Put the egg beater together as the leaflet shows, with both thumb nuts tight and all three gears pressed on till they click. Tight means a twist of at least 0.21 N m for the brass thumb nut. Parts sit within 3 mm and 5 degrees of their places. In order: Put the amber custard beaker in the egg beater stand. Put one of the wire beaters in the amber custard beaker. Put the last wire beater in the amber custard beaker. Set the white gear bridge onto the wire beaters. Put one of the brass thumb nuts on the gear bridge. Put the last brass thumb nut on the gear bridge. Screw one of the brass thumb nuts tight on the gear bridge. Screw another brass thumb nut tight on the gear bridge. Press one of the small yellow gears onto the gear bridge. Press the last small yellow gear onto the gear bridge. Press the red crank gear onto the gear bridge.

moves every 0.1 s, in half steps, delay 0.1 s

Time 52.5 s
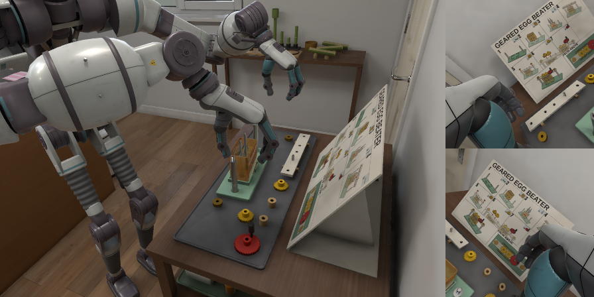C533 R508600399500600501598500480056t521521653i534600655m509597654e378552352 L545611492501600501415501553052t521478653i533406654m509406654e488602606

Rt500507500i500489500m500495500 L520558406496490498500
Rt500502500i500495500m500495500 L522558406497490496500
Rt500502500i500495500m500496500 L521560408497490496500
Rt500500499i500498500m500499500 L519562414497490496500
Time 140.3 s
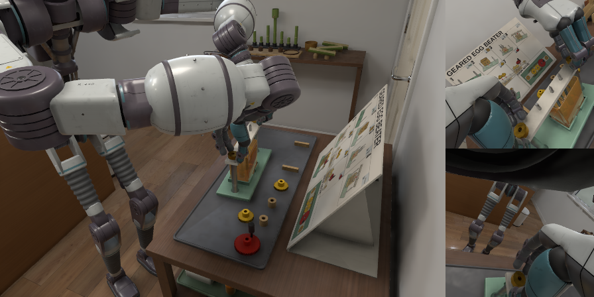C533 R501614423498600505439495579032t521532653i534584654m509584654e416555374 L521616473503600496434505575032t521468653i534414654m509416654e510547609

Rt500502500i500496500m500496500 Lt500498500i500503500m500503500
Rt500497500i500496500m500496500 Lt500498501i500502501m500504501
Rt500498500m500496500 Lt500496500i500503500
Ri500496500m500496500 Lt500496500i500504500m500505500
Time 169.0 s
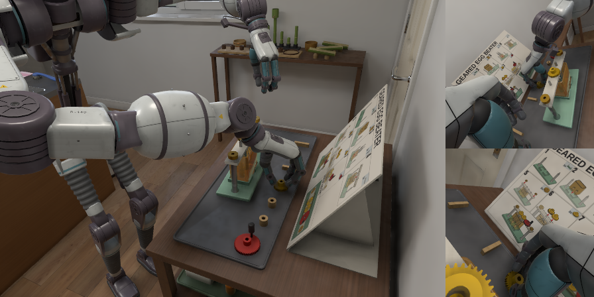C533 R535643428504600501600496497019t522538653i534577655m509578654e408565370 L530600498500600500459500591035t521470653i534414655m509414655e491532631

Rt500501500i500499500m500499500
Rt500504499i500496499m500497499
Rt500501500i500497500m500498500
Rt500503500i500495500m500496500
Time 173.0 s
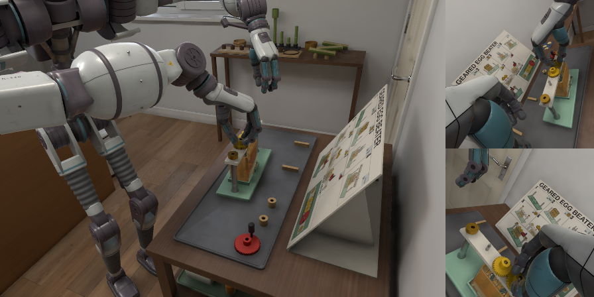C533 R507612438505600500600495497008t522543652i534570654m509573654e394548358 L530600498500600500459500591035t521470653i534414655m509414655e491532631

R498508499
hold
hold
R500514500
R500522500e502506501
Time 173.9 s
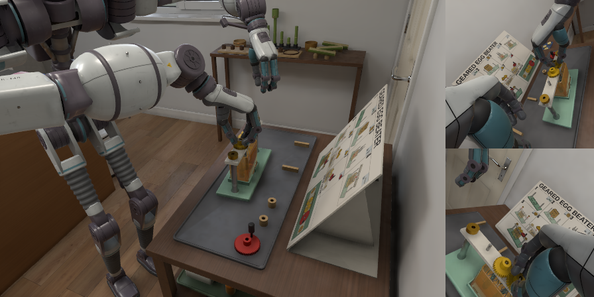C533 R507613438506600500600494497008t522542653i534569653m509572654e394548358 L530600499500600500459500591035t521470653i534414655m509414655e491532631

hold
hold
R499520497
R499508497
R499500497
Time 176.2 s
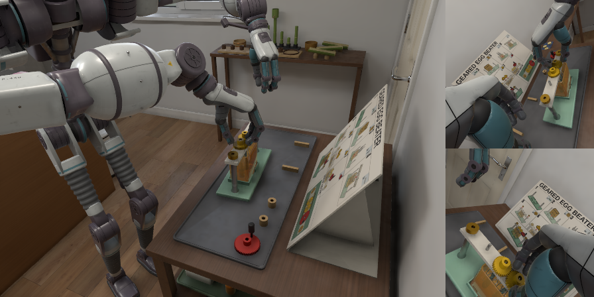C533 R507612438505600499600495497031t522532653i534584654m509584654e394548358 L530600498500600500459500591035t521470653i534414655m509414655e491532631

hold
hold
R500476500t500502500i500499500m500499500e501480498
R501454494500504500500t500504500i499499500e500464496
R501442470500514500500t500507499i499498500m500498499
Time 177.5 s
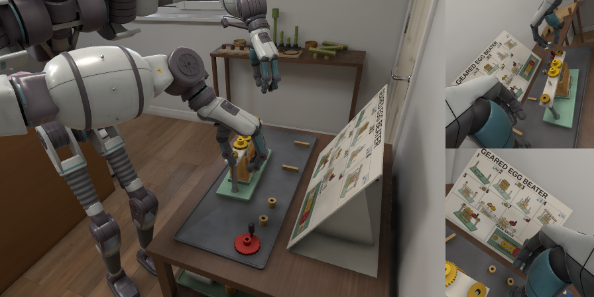C533 R507611401504600499591496458029t521533653i534583654m509583655e381547352 L530600498500600500459500591035t521470653i534414655m509414655e491532631

R499542404498530499500e482516496
R502544408498528499500e486520498
R501556419498528499500e491528500
R499558442498524499500
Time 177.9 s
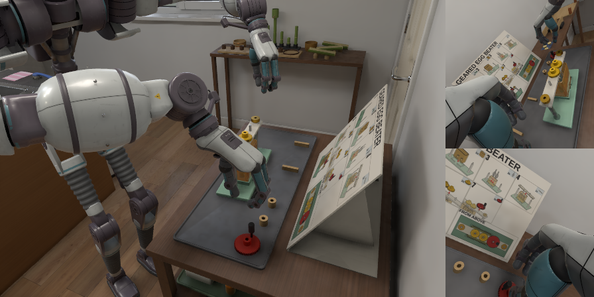C533 R507621381503600499579497439029t521533653i534583654m509583655e377551352 L530600498500600500459500591035t521470653i534414655m509414655e491532631

R500552467498518499500
R500532487
hold
hold
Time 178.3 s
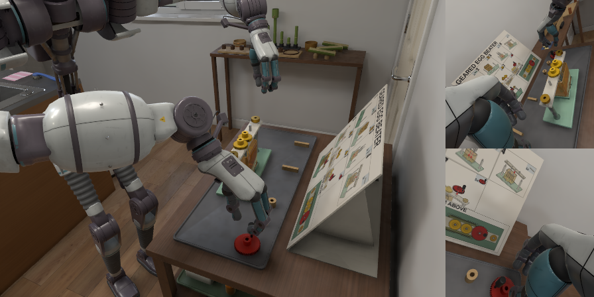C533 R507628377503600498574496433029t521533653i534583654m509583655e378555352 L530600498500600500459500591035t521470653i534414655m509414655e491532631

R499500502500502500500
hold
hold
R502514501
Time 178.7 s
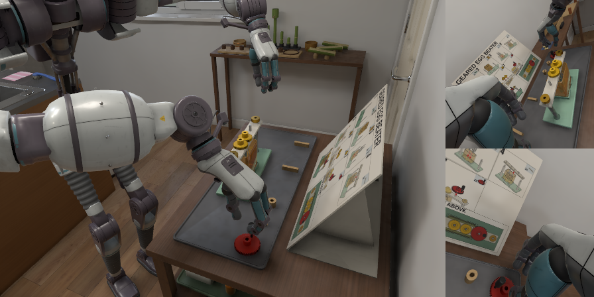C533 R507628377504600498574496433029t521533653i534583654m509583655e378555352 L530600498500600500459500591035t521470653i534414655m509414655e491532631

R502526501
R500536500e505512504
R500538500
R500540500
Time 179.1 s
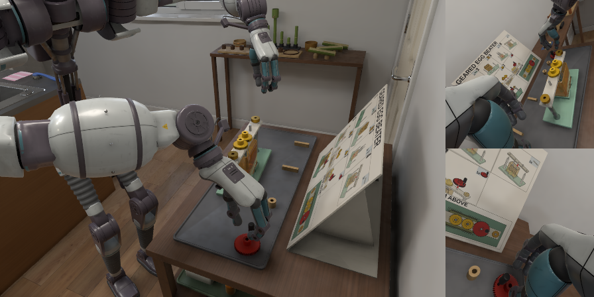C533 R507634377503600498574496433029t521533653i534583654m509583655e378558353 L530600498500600500459500591035t521470653i534414655m509414655e491532631

R498542499t500501500i500499500m500498499
R500536500t500504500i500496500m500495499
R500530500m500495500
R499518502t500499500i500501500m500501500
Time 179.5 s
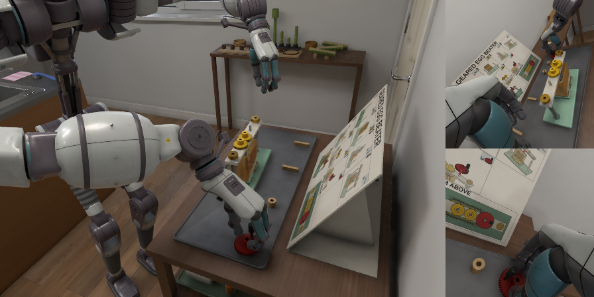C533 R507643377503600498574496432023t522536653i534580654m509579654e379563354 L530600498500600500459500591035t521470653i534414655m509414655e491532631

Rt500503500i499499500m500499500
R500502500t501507499i499496500m500497499
Rt501509498i499495499m500495499
Rt501510498i500495499m500495499
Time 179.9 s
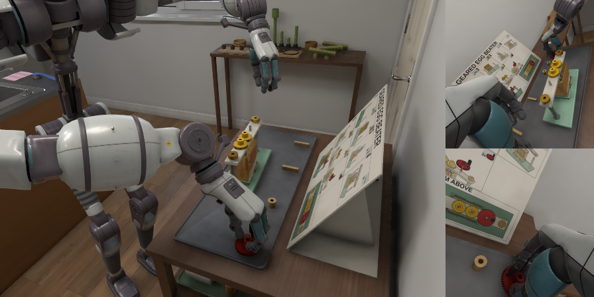C533 R507643377503600498574496432018t522540653i533578654m509578654e379563355 L530600498500600500459500591035t521470653i534414655m509414655e491532631

Rt500508498m500496499
Rt500504499
Rt500501500i500498500
Ri499497500
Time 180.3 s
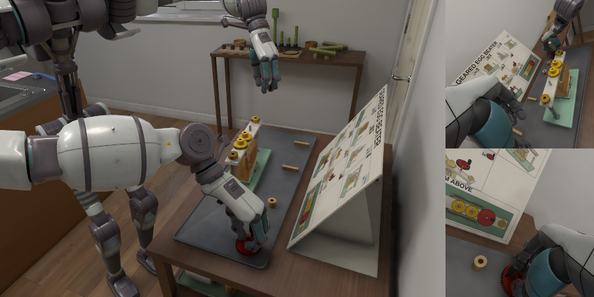C533 R507643377504600498574496432010t522545651i534576654m509575653e379563355 L530600498500600500459500591035t521470653i534414655m509414655e491532631

Rt500502500m500498500
Rt500503499
Rt500504499i500497499m500498500
R500484500m500497499e502484496
R500458500500498500500e500470491
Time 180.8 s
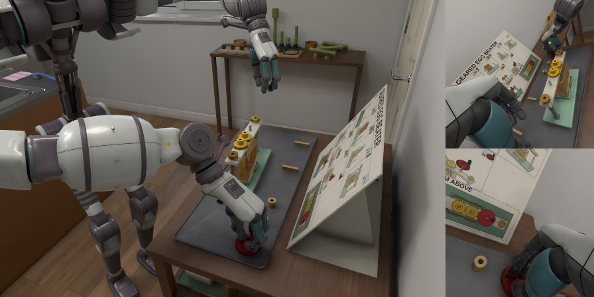C533 R507643377504600498574496432010t522544652i533575654m509574654e379563355 L530600498500600500459500591035t521470653i534414655m509414655e491532631

R501426507t501505499e498460490
R502406519499496502500e502454492
R504394533e510448494
R506400549501496503500t501506498i499497499e519450498
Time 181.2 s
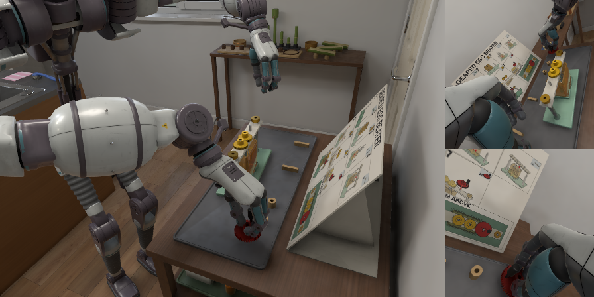C533 R507630379504600498575496434009t522544652i533574654m509573654e379556353 L530600498500600500459500591035t521470653i534414655m509414655e491532631

R509414566501496503500t501507498i499496499m500497499e527458504
R511424580500496500500t501508498m500496499e537464511
R511440594500496500500i500495499e545472517
R510452600501496503500t501506499i500496499e554478521
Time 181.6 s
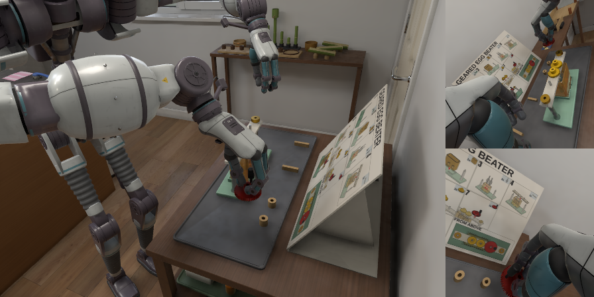C533 R508611392504600498577496436009t522545652i533574654m509573654e384547353 L530600498500600500459500591035t521470653i534414655m509414655e491532631

R512464605501496503500t501505499m499497499e560484526
R511478607499496502500t501505499i499497499e565492531
R512480610500496500500e567492536
R511484612500496500500t501506498e570494540
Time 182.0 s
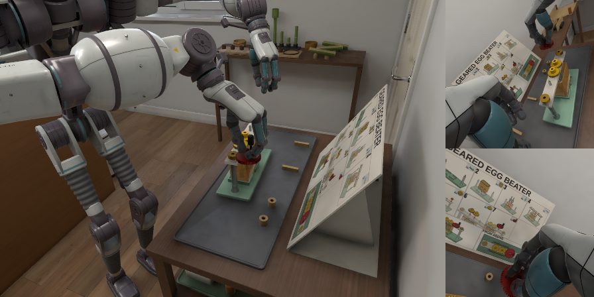C533 R510603414503600498579497438009t522545653i534574654m509573654e396543359 L530600498500600500459500591035t521470653i534414655m509414655e491532631

R511486612499496502500t502508498i499496499e572496545
R511490612501496503500t502509497i499495498m500497498e572498549
R514492611502496501500e570498553
R512502610500496500500t501508498m500496499e568504557
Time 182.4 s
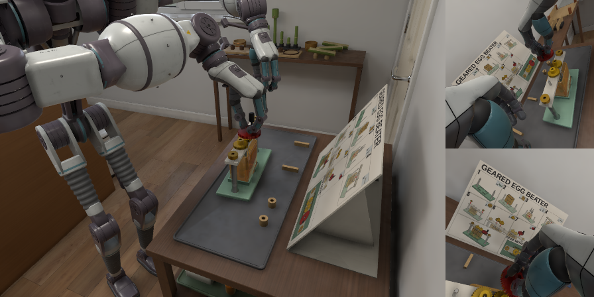C533 R513600437503600498580497440008t522545652i533574654m508573654e411542368 L530600498500600500459500591035t521470653i534414655m509414655e491532631

R508516595500496500500t501506498i499495499m500497499e559512552
R506532567500496500500t501507498i499494499m500496499
R503534537t501509497
R500516513t501506499i500496499m500498500
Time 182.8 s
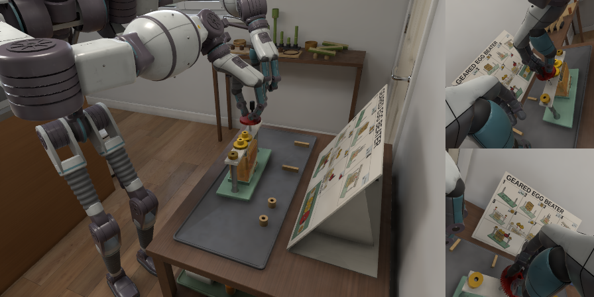C533 R514603457502600498582497443008t522545652i533574654m508572654e423545379 L530600499500600500459500591035t521470653i534414655m509414655e491532631

Rm500498499
hold
Rt501507498i499495499m500496499
R502504501
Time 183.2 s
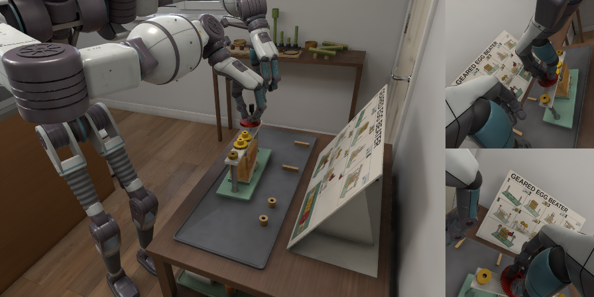C533 R514605459502600499582497443008t522545653i534574655m509573654e424546380 L530600498500600500459500591035t521470653i534414655m509414655e491532631

R502508501499502502500
R500512500
R500514500
R500518500
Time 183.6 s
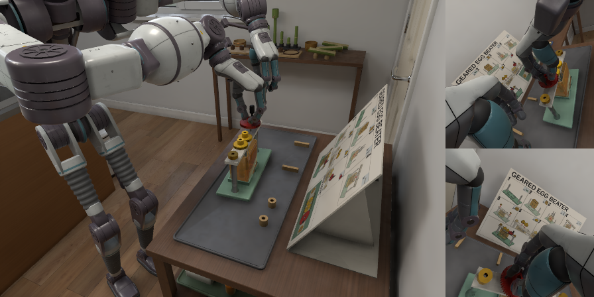C533 R515607459502600498582498442008t522545653i534573655m509572655e424547380 L530600498500600500459500591035t521470653i534414655m509414655e491532631

R500520500498500499500
R500522500
R500522500e499506502
R500518500
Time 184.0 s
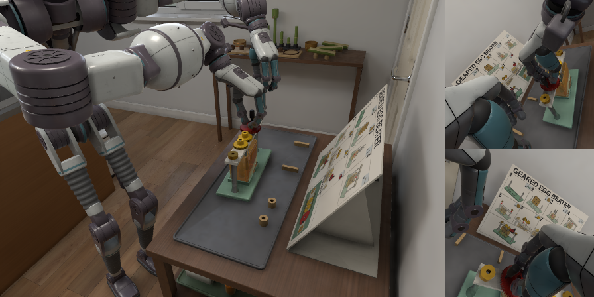C533 R515611459502600497582497442008t522545653i534573655m509572655e424550381 L530600498500600500459500591035t521470653i534414655m509414655e491532631

R498510499t502508497i499495498
Rt502509497
Rt502510497i499494498m500496498
hold
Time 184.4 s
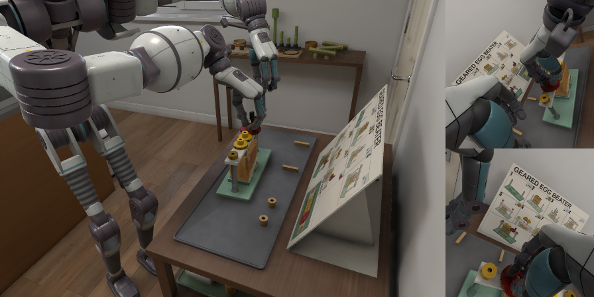C533 R515612459502600497582497442007t522545652i534573655m509572654e424550381 L530600498500600500459500591035t521470653i534414655m509414655e491532631

R501512498
R501518498
R500524500
R501532498
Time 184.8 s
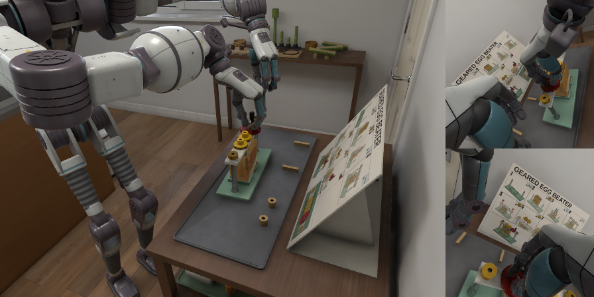C533 R515612459502600498582497442007t522545652i534573655m509571654e424550381 L530600498500600500459500591035t521470653i534414655m509414655e491532631

R501534498t500510497m500495498
hold
hold
R501520498
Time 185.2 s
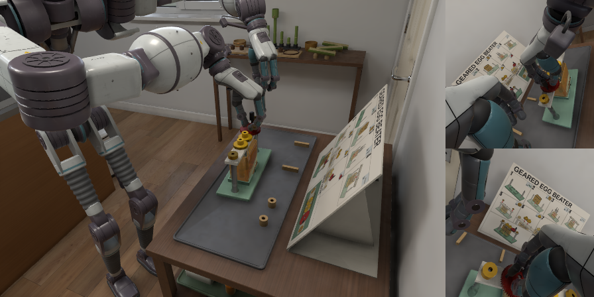C533 R514612459503600498581497442007t522545652i534573655m509572654e424551381 L529600499500600500459500591035t521470653i534414655m509414655e491532631

R501508498
R501498498e504492502
R501492498e502486501
R500492500
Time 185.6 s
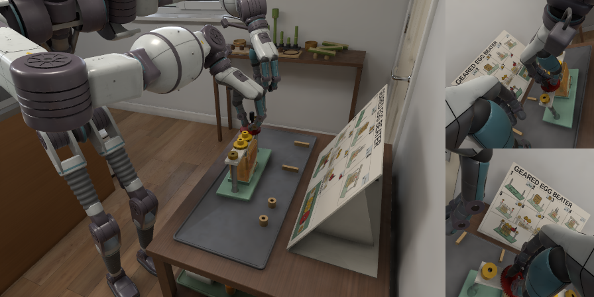C533 R515612459502600498581497442007t522545652i534573655m509571654e424550381 L530600498500600500459500591035t521470653i534414655m509414655e491532631

hold
hold
hold
R500498500
R500502500t501508498i499496499m500497499
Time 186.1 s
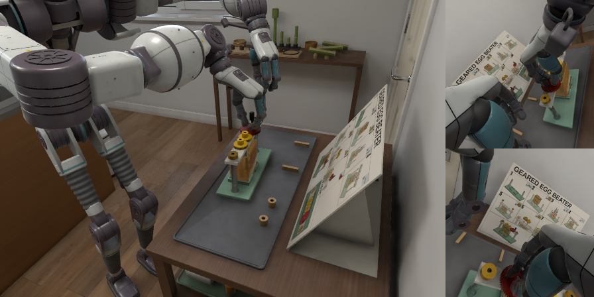C533 R515612459502600497581497442008t522544653i534573655m509571654e424549381 L530600498500600500459500591035t521470653i534414655m509414655e491532631

Rt500503499i500499499m500499499
Rt500499500i500501500m500501500
hold
Rt500499500i500501500m500501500
Ri500501500m500501500
Rt500497500i500504500m500504500
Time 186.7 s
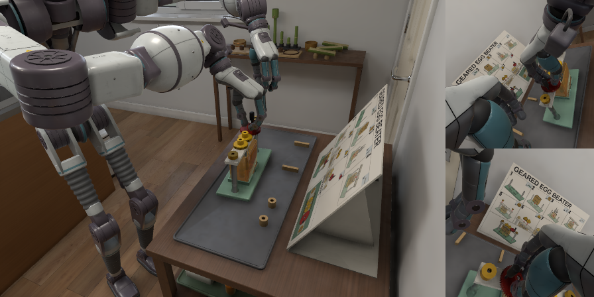C533 R515612459502600497581497442011t522542653i534574655m509573654e424550381 L530600498500600500459500591035t521470653i534414655m509414655e491532631

Rt500493500i500507500m500509500
Rt500489500i500509500m500512500
Rt500492500m500508500
hold
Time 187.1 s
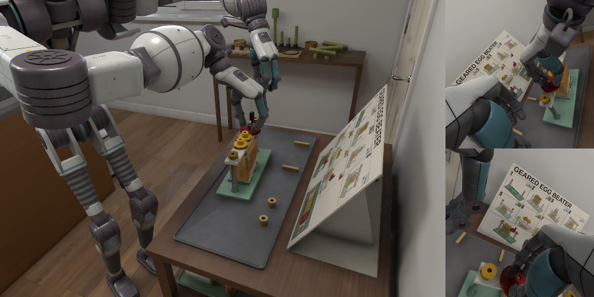C533 R515612459502600497581497442028t522534653i534582655m509583654e424550381 L530600498500600500459500591035t521470653i534414655m509414655e491532631

hold
hold
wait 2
R500472500
R499442497
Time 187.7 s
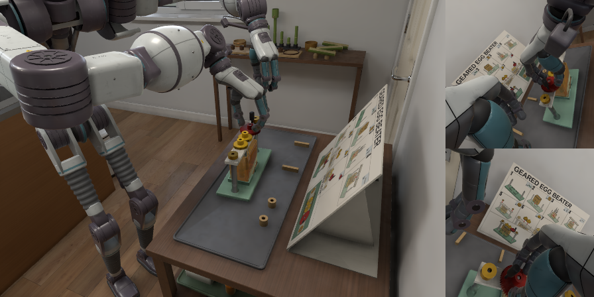C533 R515612459502600497582497442033t522532653i534584655m509585654e424550381 L530600498500600500459500591035t521470653i534414655m509414655e491532631

R494420490e494452488
R483420479e485450480
R463432456e460460459
R443454433e435476441
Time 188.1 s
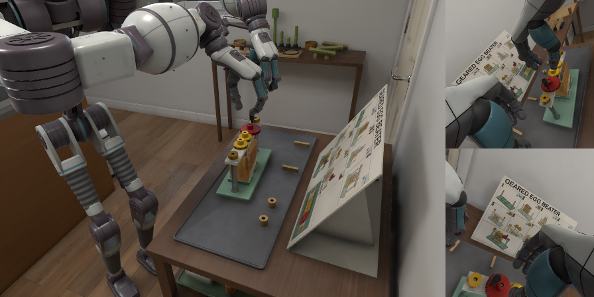C533 R512596456502600497582496442033t522532653i534584655m509585654e423541378 L530600498500600500459500591035t521470653i534414655m509414655e491532631

R433468417e417482432
R430476414e410486433
R432478415e406486438
R431480416501500503500e401490442
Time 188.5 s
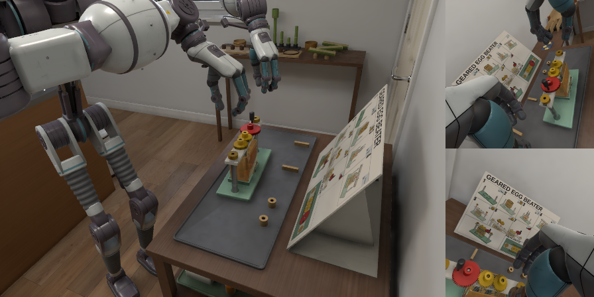C533 R498589439503600497582496442033t522531653i534584655m509585654e407537365 L530600498500600500459500591035t521470653i534414655m509414655e491532631

R431478416e397488447
R431480416e393488451
R431484416e390490457
R433486417e391494464
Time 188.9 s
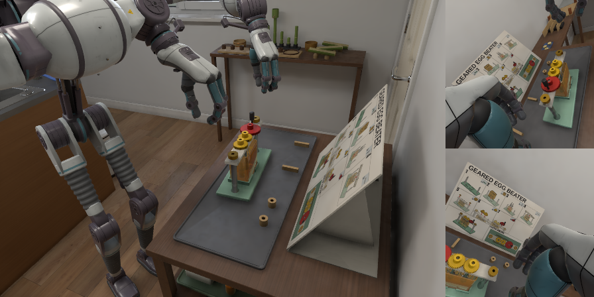C533 R484585421502600497582496442033t522531653i534584655m509585654e384535353 L530600498500600500459500591035t521470653i534414655m509414655e491532631

R445500434e408502474
R461510453e433506484
R481510475
hold
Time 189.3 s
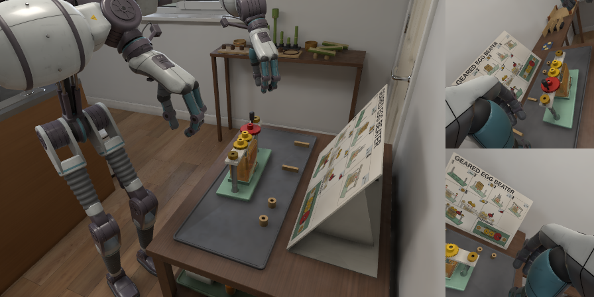C533 R473585408502600497582497442033t522531653i534584655m509585654e365535347 L530600498500600500459500591035t521470653i534414655m509414655e491532631

R502500501
hold
hold
hold
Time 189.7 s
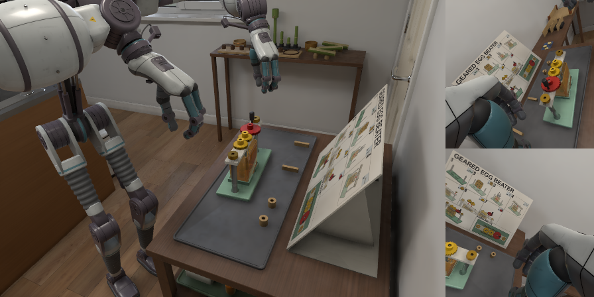C533 R473585408502600497582497442033t522531653i534584655m509585654e363535347 L530600498500600500459500591035t521470653i534414655m509414655e491532631

hold
hold
hold
hold
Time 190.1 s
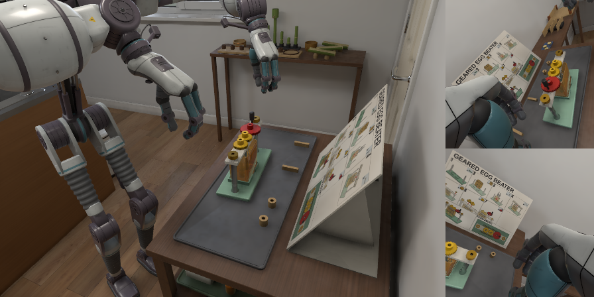C533 R473585408502600497582497442033t522531653i534584655m509585654e363535347 L530600498500600500459500591035t521470653i534414655m509414655e491532631

hold
hold
hold
hold
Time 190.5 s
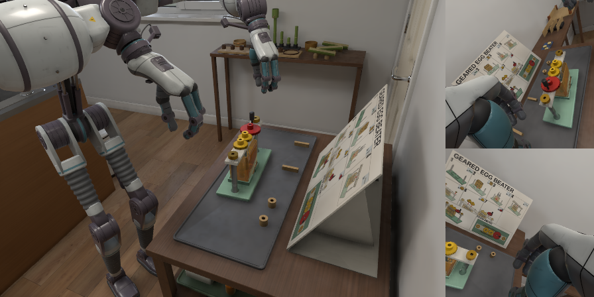C533 R473585408502600497582497442033t522531653i534584655m509585654e363535347 L530600498500600500459500591035t521470653i534414655m509414655e491532631

done
